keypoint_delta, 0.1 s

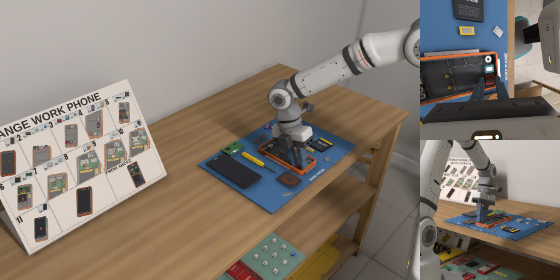R 261 744 935, 28 95 -16, 67 -31 -68, 24. Camera 775, 0 58 82, 100 0 0

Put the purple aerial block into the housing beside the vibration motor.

R500497500
